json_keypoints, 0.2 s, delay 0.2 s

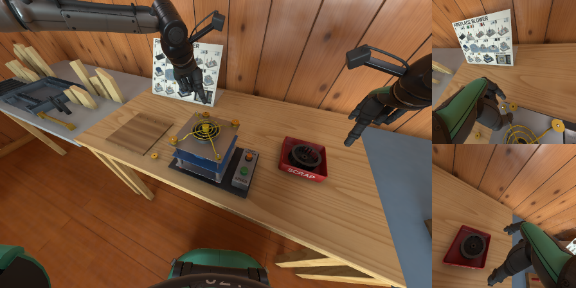R 438 -322 227, 0 0 -100, 82 -57 0, 96, tips 15 -12 123, 23 106 124, 6 106 126, -10 40 66, -22 39 60. L 571 84 222, -11 -30 -95, -91 -34 22, 20, tips 15 -23 124, 15 -71 125, 6 -43 74, -10 -40 66, -22 -39 60. Base. Head 4 41. Camera 142 6 482, 66 5 -75, 7 -100 -1
{"right": {"points": [438.3, -322.3, 347.5, 390.2, -289.3, 227.6, 485.5, -355.5, 227.4], "thumb": [15.4, -12.3, 123.0], "index": [23.4, 106.0, 124.1], "middle": [6.1, 106.2, 125.5], "ring": [-9.9, 40.1, 65.9], "little": [-21.5, 38.7, 59.8]}, "left": {"points": [584.6, 120.1, 336.0, 553.0, 77.5, 226.6, 589.2, 91.0, 218.0], "thumb": [15.1, -22.6, 124.0], "index": [15.0, -70.9, 125.0], "middle": [6.1, -43.3, 74.0], "ring": [-10.0, -40.2, 66.2], "little": [-21.6, -38.8, 59.9]}, "base": [0.0, 0.0, 0.000], "head": [0.070, 0.717]}

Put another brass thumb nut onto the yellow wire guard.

{"right": {"points": [438.4, -322.2, 347.7, 390.3, -289.4, 227.8, 485.6, -355.5, 227.6], "thumb": [15.5, -12.4, 123.2], "index": [23.4, 106.0, 124.2], "middle": [6.0, 106.7, 125.5], "ring": [-9.9, 40.0, 65.9], "little": [-21.3, 38.6, 59.8]}, "left": {"points": [590.0, 126.7, 321.8, 552.1, 80.2, 216.0, 591.8, 78.0, 210.4], "thumb": [15.3, -22.1, 123.9], "index": [14.8, -71.5, 125.0], "middle": [6.1, -43.4, 74.1], "ring": [-10.0, -40.2, 66.4], "little": [-21.4, -38.9, 60.0]}, "base": [0.0, 0.1, 0.000]}
